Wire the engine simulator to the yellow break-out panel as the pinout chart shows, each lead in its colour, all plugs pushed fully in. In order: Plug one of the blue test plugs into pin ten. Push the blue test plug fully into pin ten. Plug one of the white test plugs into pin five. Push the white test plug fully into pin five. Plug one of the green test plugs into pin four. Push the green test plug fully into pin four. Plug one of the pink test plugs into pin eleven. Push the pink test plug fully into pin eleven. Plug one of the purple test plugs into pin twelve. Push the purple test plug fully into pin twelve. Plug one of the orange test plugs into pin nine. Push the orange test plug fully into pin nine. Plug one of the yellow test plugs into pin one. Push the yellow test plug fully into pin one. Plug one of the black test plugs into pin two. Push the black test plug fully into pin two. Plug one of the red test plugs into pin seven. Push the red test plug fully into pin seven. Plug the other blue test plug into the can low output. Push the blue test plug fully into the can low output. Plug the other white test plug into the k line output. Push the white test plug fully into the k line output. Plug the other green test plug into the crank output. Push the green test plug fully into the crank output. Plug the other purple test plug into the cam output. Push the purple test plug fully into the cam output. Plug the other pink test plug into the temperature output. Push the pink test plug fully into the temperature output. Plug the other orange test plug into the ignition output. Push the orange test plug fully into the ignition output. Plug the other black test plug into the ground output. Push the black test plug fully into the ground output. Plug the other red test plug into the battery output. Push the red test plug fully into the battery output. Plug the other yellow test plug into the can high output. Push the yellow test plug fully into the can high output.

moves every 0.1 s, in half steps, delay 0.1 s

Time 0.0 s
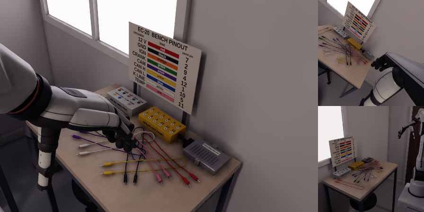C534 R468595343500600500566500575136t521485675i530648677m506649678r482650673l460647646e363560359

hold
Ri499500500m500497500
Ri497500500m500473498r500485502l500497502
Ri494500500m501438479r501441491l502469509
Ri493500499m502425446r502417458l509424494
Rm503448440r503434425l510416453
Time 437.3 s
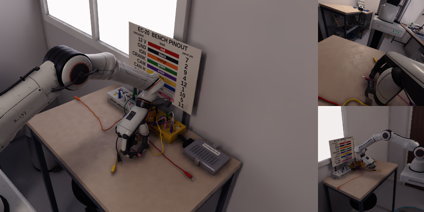C534 R490689441519596478422502438000t525554654i529578656m510564588r486561579l469560572e444579408

R479428520525514503500t502514493i500487493m500500501r499500500l501500500
R475430529534518506500t503517491i503484491r500500501l501499501
R471438538538522507500t503519489i503482489
R468448547544524508500t504521488i505480487r500500501l501499501
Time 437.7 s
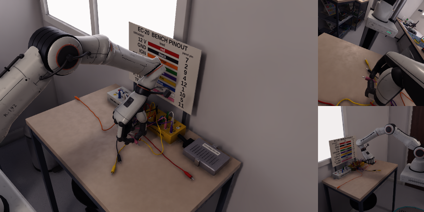C534 R485672447515599498415512449000t525554654i526578656m510565588r486562578l468560571e439560397

R465458552548526507500t504524486i504478485
R462462554551526509500
R462464558553526508500i505478486m500500501
R463464562554528508500
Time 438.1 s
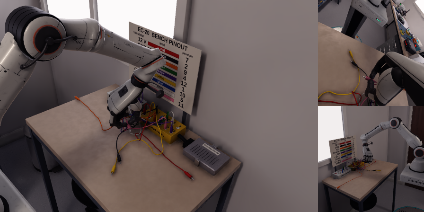C534 R477663461513594530406522473000t525554654i526578656m510565588r486561579l469559572e434547387

R470468567553526508500
R478472576554526508500
R486478588554526508500
R492482597554526506500
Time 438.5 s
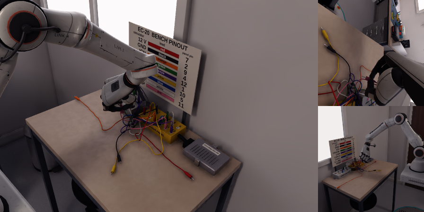C534 R471657476517580557403522497000t525554654i526578656m510565589r486561579l469559572e430542381

R498488604552526506500
R504496605552526506500
R509506600550524505500
R514520593545522503500
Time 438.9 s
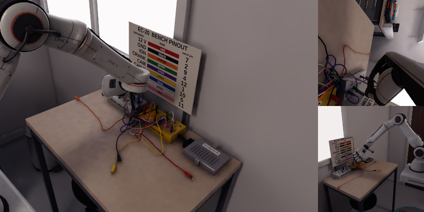C534 R472653502528553580404511526000t525554654i526578656m510565589r486561579l469559572e432547387

R515532577539518503500
R516538554531514502500t503525486i505476484
R512534530523510502500
R506524511515506501500
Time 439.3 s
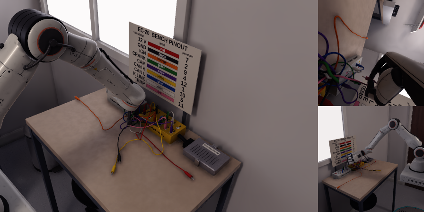C534 R475658517537536586408502539000t525554654i526578656m510565589r486561579l469559572e436556395

R500516500508502498500
hold
R500500498502500500500t503521489i504479487m500500499
Rt502517491i503483490m500500497r499501498l500501499
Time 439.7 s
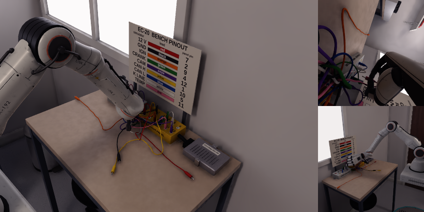C534 R476662518539530587409499541000t525554654i527578656m510565589r486561579l469559572e438560398

Rt501513494i502486493m500501497l500501498
Rt501511495i502488494m500500499l500500499
R500500498m500500501r500500501l501500501
R500506498502500500500
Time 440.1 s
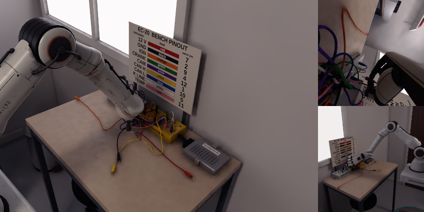C534 R476662518539530587409499541000t525554654i526578657m510565586r485562577l468560570e438560398

R500512498m500499502l501500501
R500522498502500500500
R500530498504500499500
R500532498
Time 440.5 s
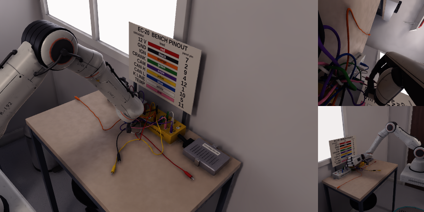C534 R476665518539529587409498542000t525554654i526578657m510564588r485562579l468560572e439562399

R500526498
R500516498
R498510498
R500508498t502515493i503485492l501499501
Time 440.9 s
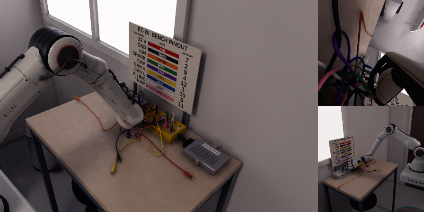C534 R476671519539528588409498542000t525554654i526578657m510564588r485562579l468560572e441567401

R500508498t502517492i504483490
R500508498t502513494i503486493l501500500
R500506498i503486492
R500508498
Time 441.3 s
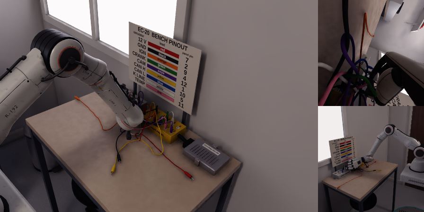C534 R476672519539528588409498541000t525554654i526578657m510564588r485562579l469560572e442568402

R500510500t502516492i503484490
R498512498t503519491i504481489
R495512497t503521489i504479487
R497514494t504523487i505477485
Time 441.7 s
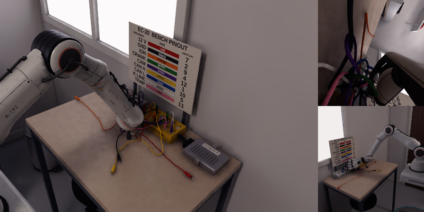C534 R476673519539527588409498541000t524554654i526578657m510564589r485562579l469560572e442568402

R499514494t505526485i506474483
R501516494
R501516496
hold
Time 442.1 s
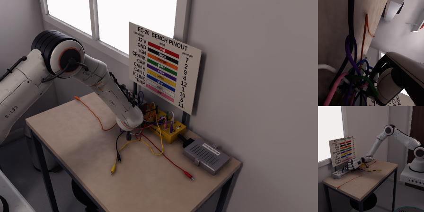C534 R476673519539527588409498541000t523554654i526579658m510564589r485562579l469560572e442569402

R500514498
hold
hold
Rt504523487i505477484m500500502r500499501l501499501
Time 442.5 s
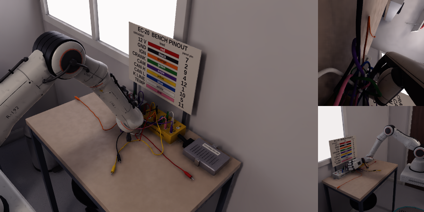C534 R476675518539528588409498542000t523554654i526578658m510564589r485562579l469560572e442569402

R500498500t503513493i503487491m500499507r500497504l501498505
Rt501500499i500501498m499499508r500498508l501497509
R500498500498500500500t501495500i499506499m499498510r500498508l501498507
R500488502489500504500i499506500m500500505
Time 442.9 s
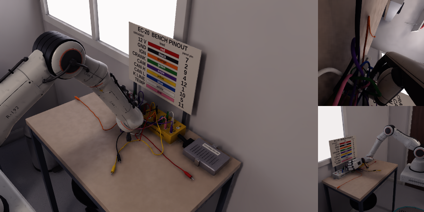C534 R476674518539528587409498542000t524553654i526580656m509562596r486559586l469557579e442569402

R501476506477498508500t501495501m500500503r500500503l500500502
R501472506472498512500t500498501i499503501m500500503r500500503l500500502
R501476506472500512500i499503501m500500503r500500503l501500502
R500484502481500506500t500501500m500500503r500500503l501500502
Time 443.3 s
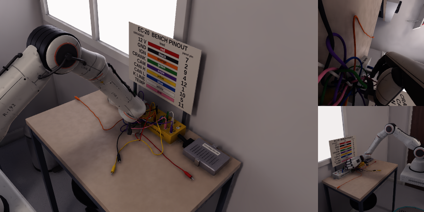C534 R476672519537542583409499541003t525548655i526584656m509562601r486559590l469556582e440564401

Rm500500503r500499502
Rl501499501
Rt500503500i500499501r500499501
Rt499505500i500496501
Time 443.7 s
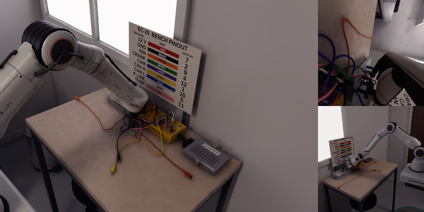C534 R476671519536550579409500541002t525549655i525584656m509561605r486557593l470556584e439562400

Ri500496500
Rt500504500i501495500
Rt500503500i500495500
Rt500498500i500495500
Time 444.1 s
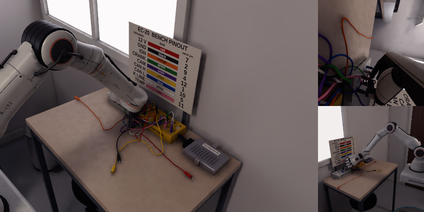C534 R476671520535550579409500541000t524554655i526579657m509561605r486557594l470555584e438562400

Rt501509495i501491495m500500499r500500498l500500499
Rt503520490i504483489m500500496r500500496l500500497
Rt504527485i505477484m500500495r500500496l501501496
Rm500500495r500500496l501501496
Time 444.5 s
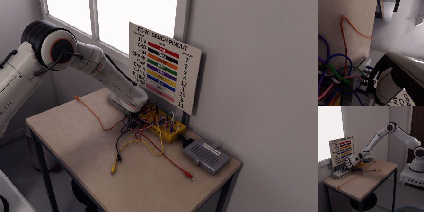C534 R476671520536550579409500541000t524555655i526577656m509561602r486557591l470555582e438562400

Rm500500495r500500496l501501496
Rt504525485i505477485m500500496r500501496l501501497
Rm500500496r500501496l500501497
Rm500500496r500501496l500501497
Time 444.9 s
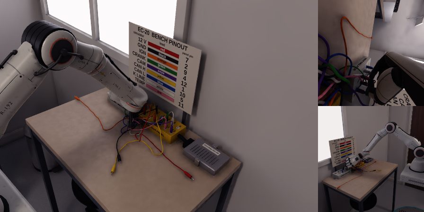C534 R476671520536550579409500541000t524556654i526576656m509562596r486558586l470557577e438562400

R499502496m500500496r500501496l500501497
R499508496500500502500m500501496r500501497l500501497
R499516496r499501497l500501498
R499528494m500502498r499502498
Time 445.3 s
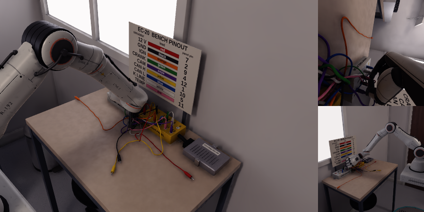C534 R476671520535550579409499541000t523556654i526576656m510562591r486559581l469558573e439563400

R497538493
R497542494
R497548493
R497550493
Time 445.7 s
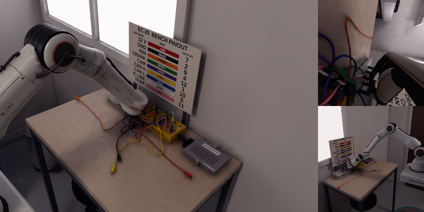C534 R476673520535549580409499541000t521557653i526577656m510564589r486560580l469559573e440564401

R497552493
hold
hold
hold
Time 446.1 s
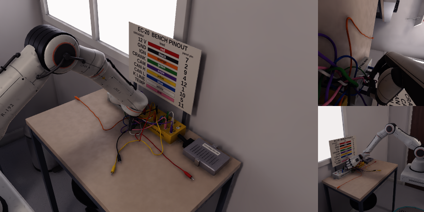C534 R476673520535549580409498541000t520557653i526577656m510564589r486560580l469559573e440565401

R497540494
R497522496
R499508496
R500496498r500501499
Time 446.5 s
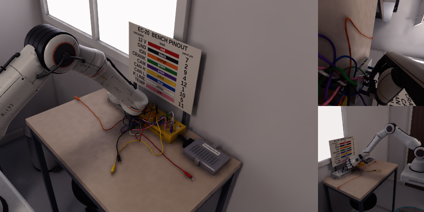C534 R476673519535550579409498541000t521557653i526577656m510564589r486560580l469559573e439564401

R500490498t507521488i505480487m500500501r500501501l500500501
R500490498t505509495i502491495m500497505r500500504l501497503
R499490496500500498500t503496500i500504500m499498511r500495508l501499506
R499492496t502492501i499508501m499499508r500498507l501498509
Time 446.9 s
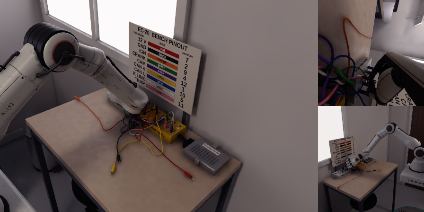C534 R476673520535550579409499541000t523556654i526577656m510563591r486560582l469558574e439563400

R500494498t501492501i499509501m500500505r500499504
Ri499508501m500500503r500500503l501499505
Rt500499500i499506501m500500503r500500503
Ri498504501m500500503r500500503
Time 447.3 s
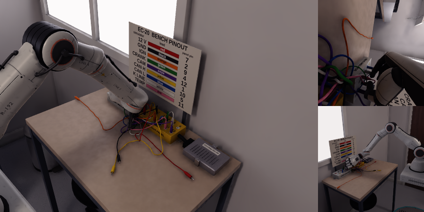C534 R476672519535550579409500541004t525548655i526584656m509561600r486557589l470556583e439563400

Rt500503500i499503501m500500504r500500503
R498500498t500505499i500499500m500501502r500500502
R499500496t499503500i500498501m500501502
Rt499504500i500496501r500500501
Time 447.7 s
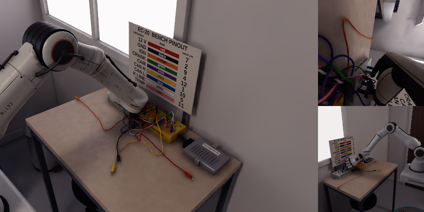C534 R476672519535550579409500541001t525551654i526585656m509562604r486557593l470556584e439563400

Rt500503500i500496501
Rt500503500i500495500
Rt500503500i500495500
Rt500503500i501495500
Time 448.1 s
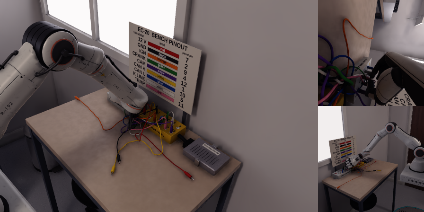C534 R476672519535550579409500541000t524555655i526580657m509562605r486557594l470556584e439563400

Rt500498500i501495500
Rt501507496i501492496m500500499r500500499l500500499
R500500498t503518490i503483489m500500496r500500496l500500496
Rt504527485i505477484m500499495r500500496l501500496
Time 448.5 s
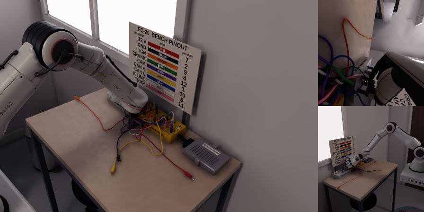C534 R476672519535550579409499541000t524556654i527577657m509562604r486557592l470556583e439563400

Rt504526485i504476483m500500495r500500496l501501496
Rm500500495r500500496l501501496
Rm500500496r500500496
Rm500500496r500501496l500501497
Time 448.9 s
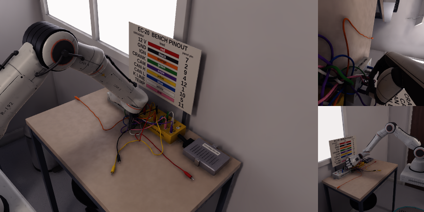C534 R476672519535550579409499541000t524557654i527577657m509562597r486557587l470557578e439563400

Rm500500496r500501496l500501497
Rm500500496r499501496l500501497
R497502496m500501496r499501497l500501497
R497508496
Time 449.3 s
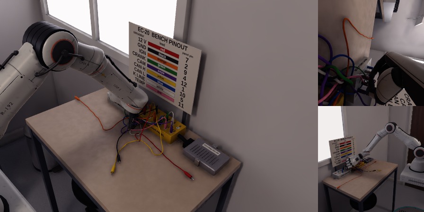C534 R476672519535550579409500541000t524557654i527577657m509562592r486558582l469558574e439563400

R497516494m500502498r500502498l500501498
R497526494
R497536493
R497546493m500500499r499502499
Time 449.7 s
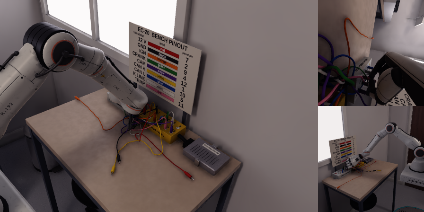C534 R476672519535549579409499541000t522557653i526577657m509564590r486560580l469559572e439563400

R497550493
R494552491
R494552491
hold
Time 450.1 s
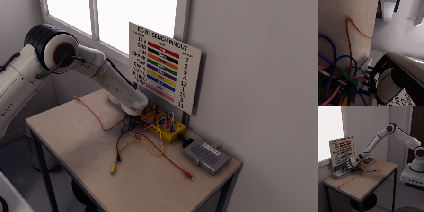C534 R476673519535549580409499541000t519558653i526578656m509564589r485561579l469559572e440565401

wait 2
R495538493
R495522495
R497506494
R497494496
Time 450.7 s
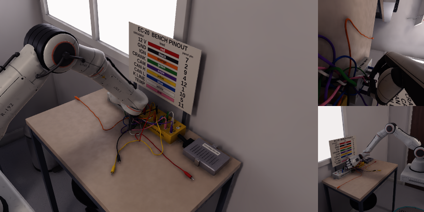C534 R476673519535551579409499541000t520558653i526578657m509564589r485561579l469559572e439564400

R497492496t507519489i504479486m500500502r500499502l501499502
R499492496t505506496i502492494m500499508l501499504
R499492496t503494500i499504499m500498511r501495509l502496508
Rt502491501i498508500m499500509r500498507l501498506
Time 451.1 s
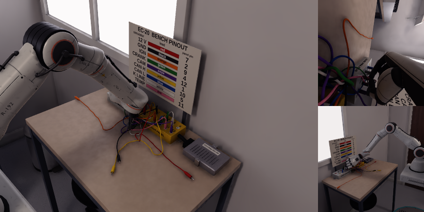C534 R476672519535551579409499541000t522557654i527578657m509563592r485560581l469558574e439563400

Rt501491502i498508501m499500508r500499505l500499504
Rt500495501i499505501m500499505r500500503l500500502
Rt500499500m500500503r500500503l500500502
R497496496i499502500m500500502r500500503l501500502
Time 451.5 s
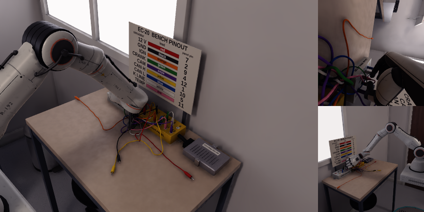C534 R476672519535551579409500541004t524548655i525585656m509562604r486557590l469556581e439562400

R494492491m500500501r500500503l501500503
R493488485500502500500r500500503
R489482474500506502500i500499500
R483476467501510506500
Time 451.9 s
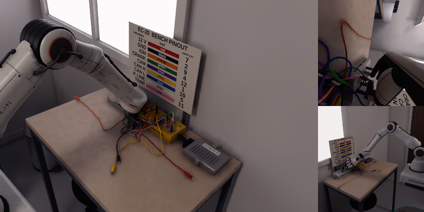C534 R475670517536551578409499542005t524548654i525587656m509562605r486557593l470556584e437559398

R477470464502520510500
R470472469503530514500
R460480483501540518500
R455490497502546522500
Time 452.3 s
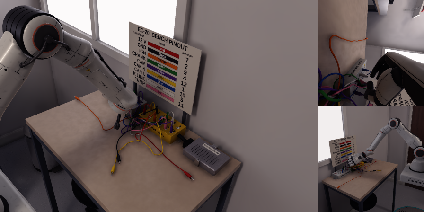C534 R470665510545553572419491557004t524548654i525586657m509562605r486557594l470556584e429549393

R447498512502548522500
R445504521502546520500
R440508526500544520500
R440508528500542520500
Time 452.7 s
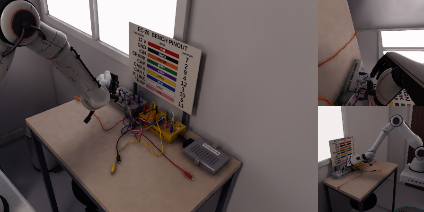C534 R459665512557562554446479581004t524548654i525586657m509562605r486557594l470556584e416546396

R441506530498540523500
R443506531499540525500
R445506531499538527500
R445506531500538531500
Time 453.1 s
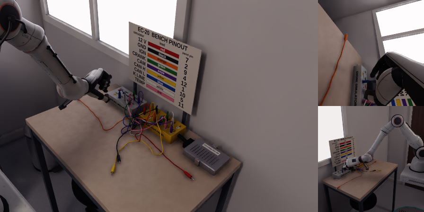C534 R449668516558572537474473593004t524548654i525586657m509562605r486557594l470556584e408546400

R447506531503538534500
R448506528503536538500
R450506528502534540500
R450506528502534544500
